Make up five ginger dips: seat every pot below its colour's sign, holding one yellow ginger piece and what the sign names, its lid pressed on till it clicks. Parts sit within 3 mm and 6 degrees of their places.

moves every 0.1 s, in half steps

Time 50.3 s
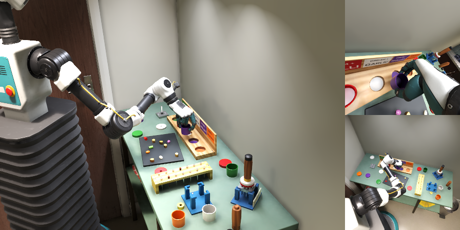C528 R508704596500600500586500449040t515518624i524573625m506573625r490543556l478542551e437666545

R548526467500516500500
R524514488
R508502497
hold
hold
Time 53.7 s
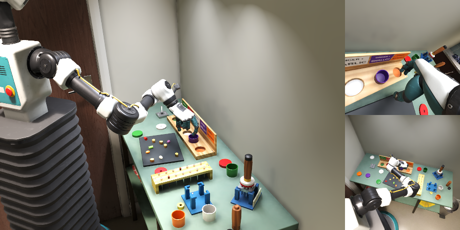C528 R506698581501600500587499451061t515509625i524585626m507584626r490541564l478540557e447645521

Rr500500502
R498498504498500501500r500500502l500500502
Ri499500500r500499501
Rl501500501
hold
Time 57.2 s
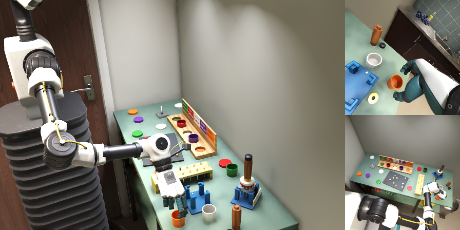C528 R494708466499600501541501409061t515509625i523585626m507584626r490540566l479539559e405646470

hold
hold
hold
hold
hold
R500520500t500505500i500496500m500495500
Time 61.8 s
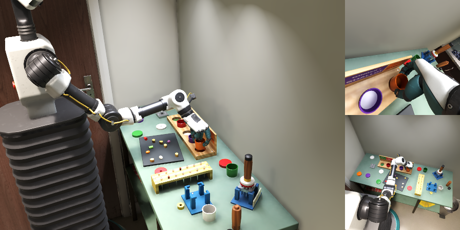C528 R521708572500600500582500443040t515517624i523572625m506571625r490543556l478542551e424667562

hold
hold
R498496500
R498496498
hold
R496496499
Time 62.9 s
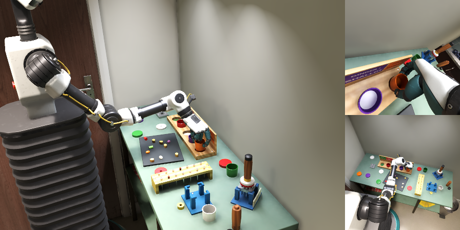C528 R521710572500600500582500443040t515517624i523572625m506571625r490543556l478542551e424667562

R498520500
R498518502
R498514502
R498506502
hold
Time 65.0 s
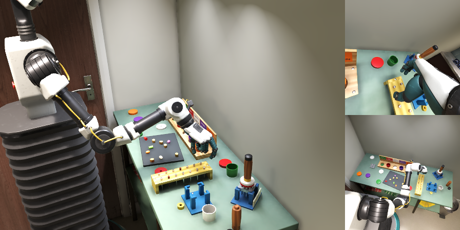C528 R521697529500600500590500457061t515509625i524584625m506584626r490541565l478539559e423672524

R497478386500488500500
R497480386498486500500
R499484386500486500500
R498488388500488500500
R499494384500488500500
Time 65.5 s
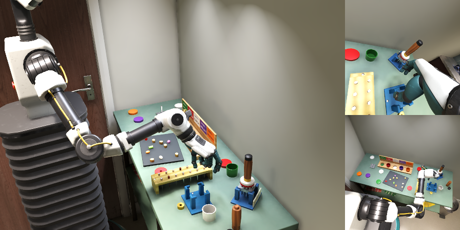C528 R521693500500600500595500468061t515509625i524584625m506584626r490541566l479539559e420660492

R497504386500488500500
R498516390500488500500
R498536400500488500500
R499554414500488498500
R498560447500490498500
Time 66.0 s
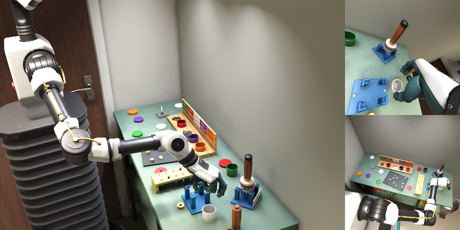C528 R521701474500600500598500479061t515509625i524584625m506584626r490541566l479539559e416647477

R496554475498492500500
R497532495
R498512502
hold
hold
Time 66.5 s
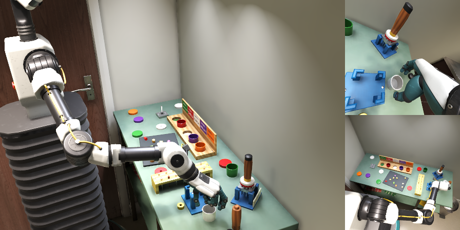C528 R521708470500600500598500482061t515509625i524584625m506584626r490541566l479539559e416650479

hold
hold
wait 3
R499518504t500505500i500495500m500495500
R501538504
R501538504i500495500m500495500
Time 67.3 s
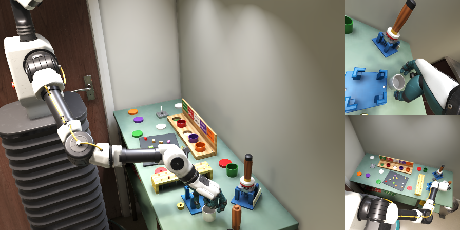C528 R521713470500600500598500482054t515512625i523581626m506581626r490541566l479539559e417653482

R502520502t500504500i500495500m500494500
Rt500504500i500495500m500494500
Rt500504500i500495500m500494500
Rt500504500i500495500m500494500
Rt500499500i500495500m500499499
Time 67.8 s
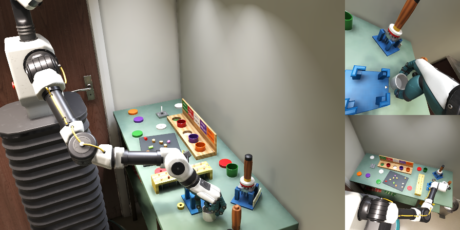C528 R522716470500600500598500482043t515516625i524574626m506573626r490541566l479539559e418655485

R498496502t500502500i500499500m500498499
Rt501509498i500497499m500496498r500500499l500500499
Rt501517497i499495498m500493498r500500497l500500497
Rt501519496i499492498m500491497
Rr500500497l501500497
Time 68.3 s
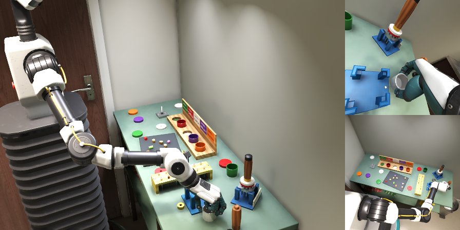C528 R522716470500600500598500482040t515518624i524573625m506572625r490541563l479539557e418655484

R497490504t501517497i499491499m500490498r500500497l501501498
R497480504l501501498
R498462502500504500500r500500497l500500498
R497444504502512500500
R494422509500522500500m500491497r500501497l500500498
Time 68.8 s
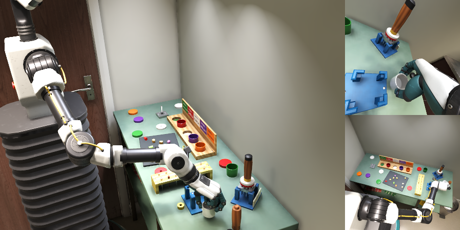C528 R522709471500600500598500479040t515517624i524572626m506572626r490541559l479540554e417652481

R491404517500528500500
R488398532500532500500
R483404550500532500500r499501498l500501499
R476428573500534500500
R471456590500534500500
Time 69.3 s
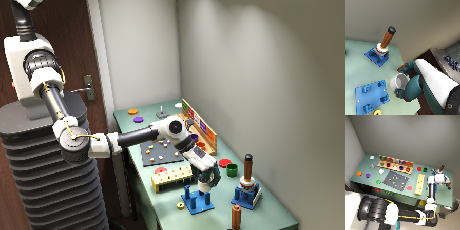C528 R518688480501600500589499454040t515517624i524572626m506572626r490542556l478541552e416645475

R467490604502534500500
R466512606502534502500
R466524608502532502500
R466528606500532502500
R470526594500530500500
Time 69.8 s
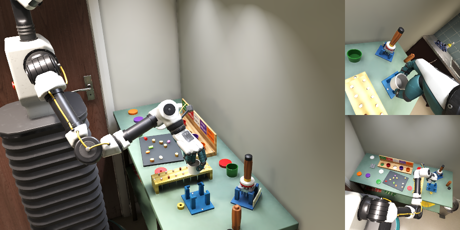C528 R510690505500600500571500430040t515517624i524572626m506572626r490542556l478541551e418667501

R475522579500524500500
R483512550500514502500
R490504523500506502500
hold
hold
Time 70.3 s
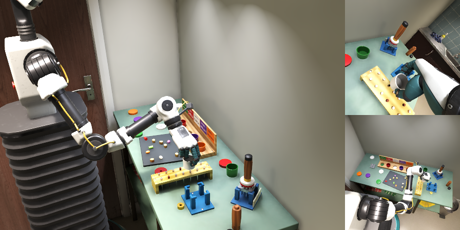C528 R507693516500600500562500422040t515517624i524572626m506572626r490542556l478541551e418673516

R498496502500500500500
hold
B499500507
B498501520
B496502536
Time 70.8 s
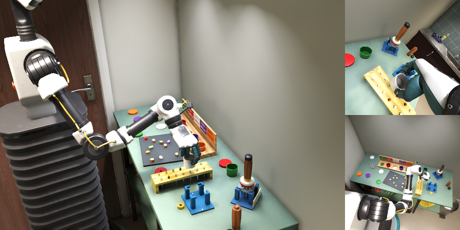C528 R508693519500600500564500423040t515517624i524572626m506572626r490542556l478541551e419673518

B494503550
R498496501 B492503561
B491503569
B491504574
Rt500517497r500501500l500501499 B491504577
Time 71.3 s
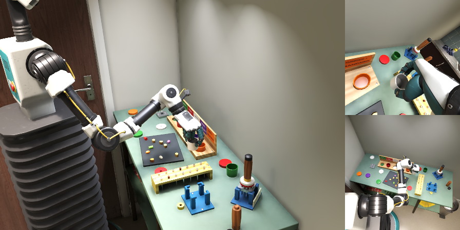C528 R512693553500600500579500439040t515517624i524572626m506572626r490542556l478541551e426673532

B491503575
B491503571
B493503563
B494503551
B495502538
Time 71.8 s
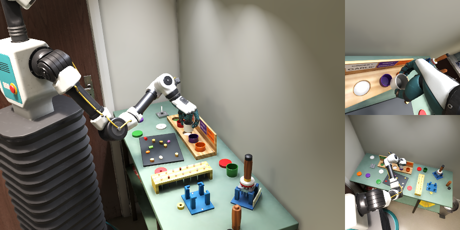C528 R509693590500600500592500460040t515517624i524572626m506572626r490543556l478542551e430673549

B497501523
hold
hold
hold
hold
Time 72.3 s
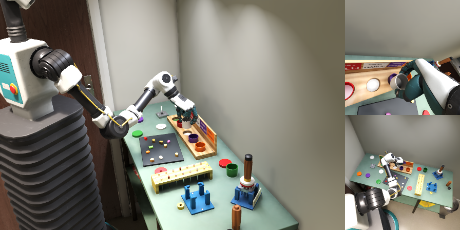C528 R508693596500600500593500463040t515517624i524572626m506572626r490543556l478542551e430673552

R496496502
hold
hold
hold
R500510516500506500500
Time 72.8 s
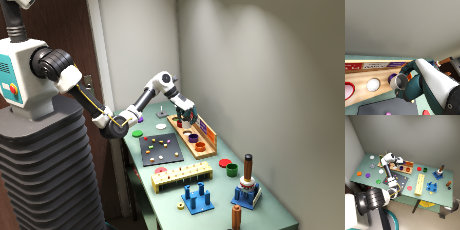C528 R507693596500600500593500463040t515517624i524572626m506572626r490543556l478542551e430673552

R500526534500514500500
R499546557500524500500
R498556567500530500500
R496556560498526499500
R498544540498520499500
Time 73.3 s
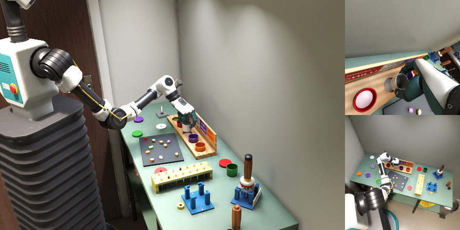C528 R508706610500600499584500445040t515517624i524572626m506572626r490543556l478542551e426672571

R497524519
R497506503501504498500
hold
hold
hold
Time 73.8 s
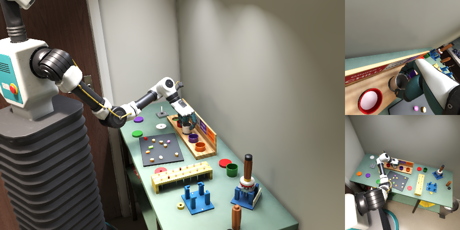C528 R508708611500600500582500443040t515517624i524572626m506572626r490543556l478542551e425672574

R499502502
R500510503
R499516502
R497518500
R496518499
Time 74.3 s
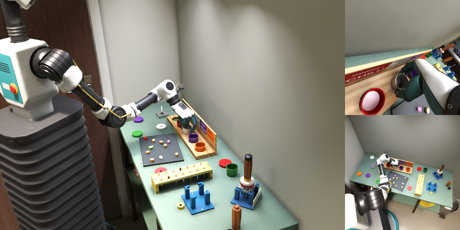C528 R508713611500600500582500443040t515517624i524572626m506572626r490543556l478542551e425672574

R498514499
R498506499
hold
hold
Rt500513498i499493498m500494498
R497492500t500504500i500498500m500498500
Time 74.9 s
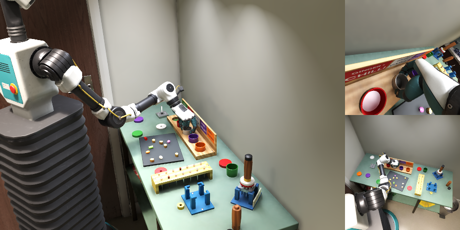C528 R508714611500600500582500443040t515517624i524572625m506572626r490543556l478542551e425672574

R497482500t500499500i500501500m500501500
R497472497t500497500i500503500m500503500
R495466493t500496500i500505500m500505500
R494464482t500490500i500512500m500513500r500498503l501498503
R498466453503500500500t500494500i500510500m500510500r500497504l500499503
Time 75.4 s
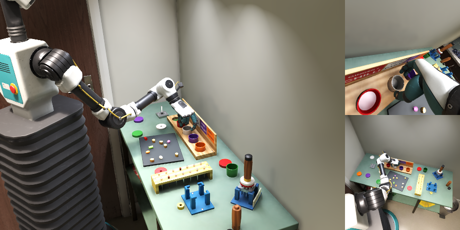C528 R508708609500600500582500443058t514509624i524582626m506582626r490542558l478541552e425672573

R501472422504498498500t500498500i500506500r500498506l501498506
R512478400505496497500i500501500m500501500l500499504
R523482393505496497500
R531484393505498497500r500500502l500500502
R537490395504498498500r500500502
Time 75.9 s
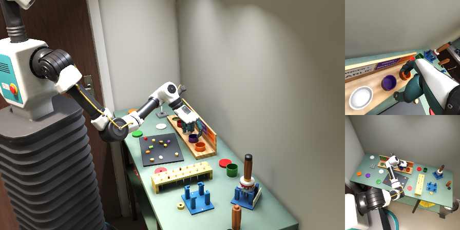C528 R512704587503600505583500444061t514509624i524585626m506585626r490540563l478540557e431673545

R542492399504498498500r500500502l501500502
R546494400504498495500r500500502
R547494401504498495500
R549496400505496497500
R552498402505496497500
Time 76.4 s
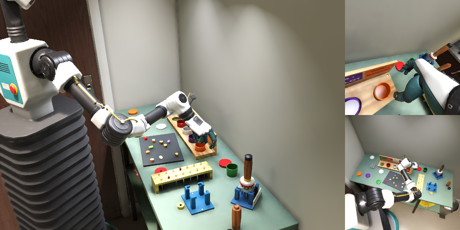C528 R524703561505600509584500447061t514509624i524585626m506585626r490540566l479540559e441655514

R555500405505498497500
R558502407505498497500
R562502408504498495500
R566508417504498495500
R568512426503498497500
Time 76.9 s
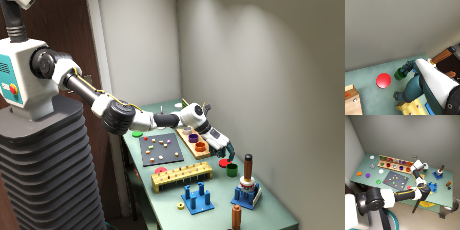C528 R542706536508599514586501449061t514509624i524585626m506585626r490540566l479540559e447636503

R560514448503498497500
R546514468503498497500
R524510487
hold
hold
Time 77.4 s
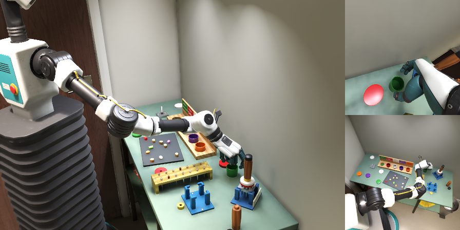C528 R551708530509598515586500450061t514509624i524585626m506585626r490540566l479540559e448643511

hold
R496496502
R497508503t501505500i500496500m500495500
R499530502
R497538503t500505500i500496500m500494500
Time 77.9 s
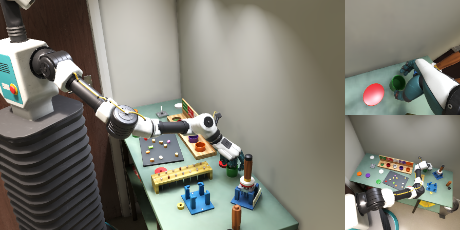C528 R551713530508598515586500449053t515513624i524581626m506581626r490540566l479540559e447646513

R497528503t500504500i500495500m500494500
R497510503t500504500i500495500m500494500
Rt500504500i500495500m500494500
Rt500504500i500494500m500494500
Rt500499500i500494500m500499499
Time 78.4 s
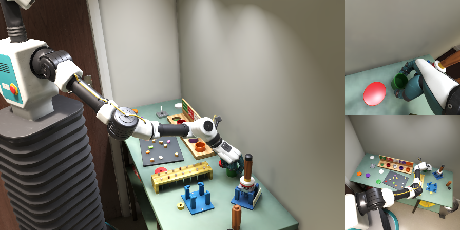C528 R551716530509598515586500450043t515516625i524574626m506574626r490540566l479540559e447650517

Ri500497500
Rt500508499i499498499m500496498
Rt501516497i499495498m500492498r500500497l500500498
Rt501520496i499493498m500490497
Ri499492499m500490498r500500497l501500497
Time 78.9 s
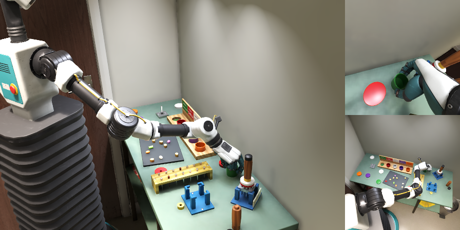C528 R551716530509598515586500449041t515518624i524573625m506573625r490540563l478540557e447650517

R496492502t501517497r500500497
R496484502l501501498
R492470503m500490497r500500497l500500498
R477456515
R458446530r500501497l500500498
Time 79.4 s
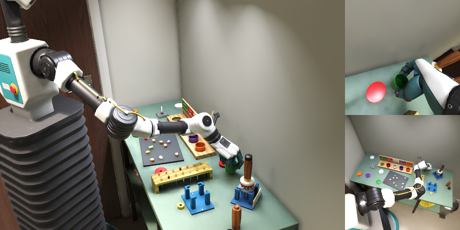C528 R548710532509598515586500449040t515518624i524573626m506573625r490540560l479540554e446646512

R442442553
R433442572r500501498l500501498
R430448588
R433454598
R436460600r500501499l500501499
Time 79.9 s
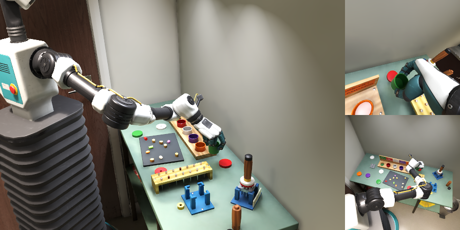C528 R532698551509598515586500449040t515518624i524573626m506573625r490541557l478541552e449630501

R440462601
R443468604
R443470607r499501499
R445474608
R448474608
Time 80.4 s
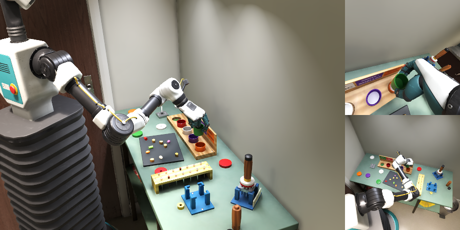C528 R518691577509598515586500449040t515518624i524573626m506573625r490542556l478542551e441657519

R449478609
R449480609
R448486611
R449488609
R449492609
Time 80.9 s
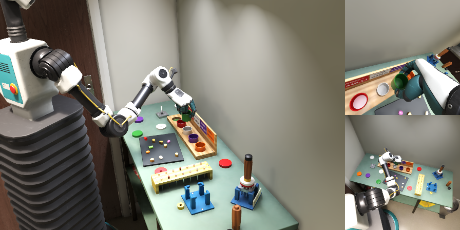C528 R506687605509598515586500449040t515518624i524573626m506573625r489542556l478542551e429674556

R451498610
R455506611
R459514610
R463528608
R467542603
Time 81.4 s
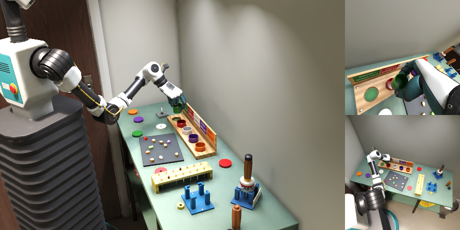C528 R496691633509599515586500449040t515518624i524573626m506573625r489542556l478542551e416672584

R476558593
R485568582
R495568561
R500556540
R501532517
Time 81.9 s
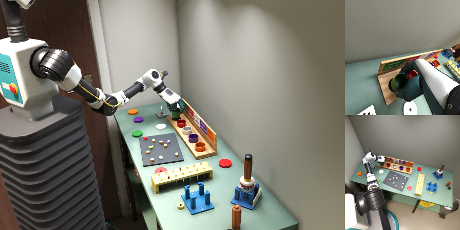C528 R494707649509599515586500450040t515518624i524573626m506573625r489542556l478542551e413666596

hold
hold
R497496497500498500500
hold
R498496499
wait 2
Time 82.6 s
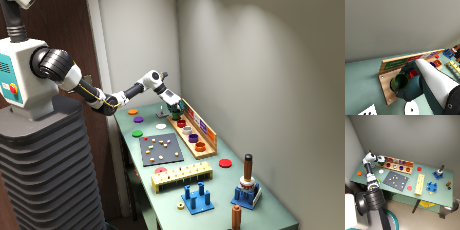C528 R494708649508599515587500450040t515518624i524573626m506573625r489542556l478542551e413666596

R500504500t500517497i500492498m500489496r500501500
R500514500
R500520500500502500500
R497520500
R497518500
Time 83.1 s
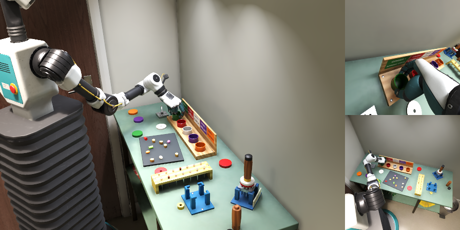C528 R495712650508599515586500450040t515517624i524572625m506572625r490543556l478542551e414666596

R496516499
hold
R498500499
hold
hold
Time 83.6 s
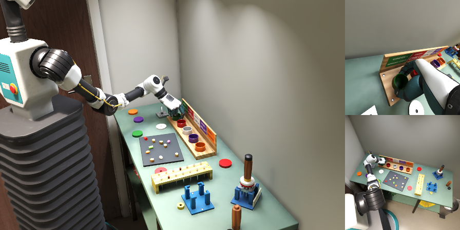C528 R495714650508599515586500450040t515517624i524572625m506572625r490543556l478542551e414666596

hold
R497496500t500509499i499497500m500495499
R497492500t500501500i500500501m500499500
R497482500t500498500i500502500m500502500
R497474500t500496500i500504500m500504500
R497466497t500491500i500512500m500512500r500499502l500499501
R498462493t500489500i500514500m500514500r500500504l500500503
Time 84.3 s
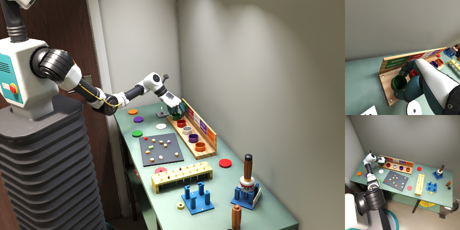C528 R495711649508599515586500450051t515512624i524578626m506578625r490543557l478541551e414666596

R496462471498498499500t500493500m500510500r500499504l500499504
R497466445497496500500t500498500
R498474422496494502500i499501500r500497504l501498504
R499478415496494502500r500498504
R497486426496496502500r500499504l501499503
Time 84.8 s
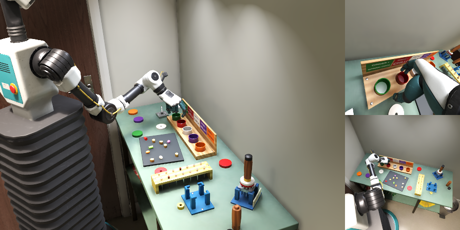C528 R495704635507599513588500453068t515505624i524588626m506588625r490540563l478539557e413673585

R496488446496498502500
R496492471r500500502l501500502
hold
hold
hold
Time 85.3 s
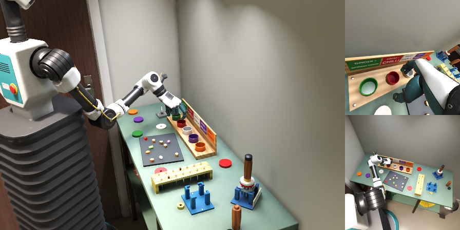C528 R494703628506599512589500453068t515505624i523588626m506588625r490540566l479539560e413675580

Ri500501500m500499500
Rt500496500i498505500m499489498
Rt500490500i495512500m499466480
Rt501485499i494514499m499460462
Rt501487499i494511498m500471458
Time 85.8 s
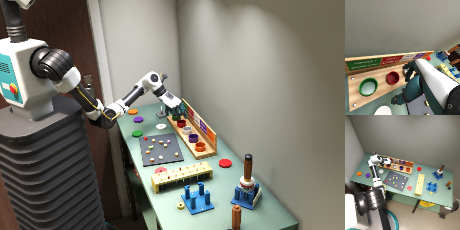C528 R494703628506599511588500453068t515493624i518602625m505549596r490540566l479539560e413675580

Ri498505498m501490474
Rt500497499i498502499m501497489
Rm501499494
Rm500500495
Rt499504501i499498501
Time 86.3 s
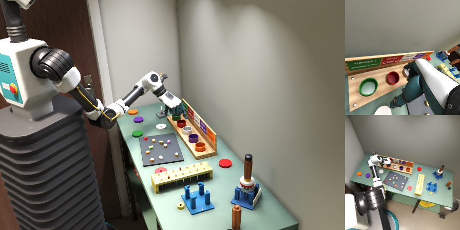C528 R494703628506599511588500453071t515488623i515603625m506543575r490540566l479539560e413675580

R498496487t500517502i500488501
R498498472497498500500i500488501
R499500446497496500500t500513500i500489500
R497502426496496502500t500509499i500490499
R497502411496494502500t500511500i500489500
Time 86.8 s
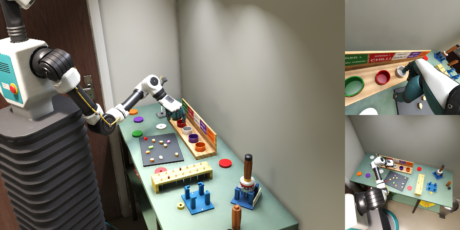C528 R494703616505599509590499455041t515508624i515585625m506544574r490540566l479539560e413678571

R498502407496494502500t500513500i500488500
R498504404495494503500t500511500i500488500
R498504404495496503500t500508500i500495500
R496504402495494503500t500501500i500495500
R497504405493494502500t500502500
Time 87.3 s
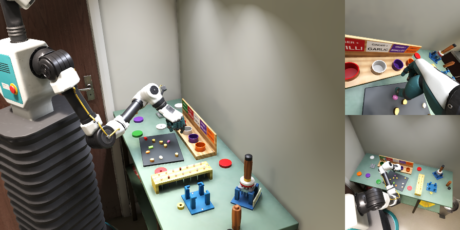C528 R494705592503600505592500460023t515521625i515573626m506544574r490540566l479539560e417680545

R498506404493494502500t500502499i500495499l500500499
R498508407496496502500t500501500i500499500
R498512407496496502500t500503499i500496499
R497516414495494503500t500508499i500492499m500500498r500500498l500500498
R497520432t499500500i500501500m500500501r501500500l500500501
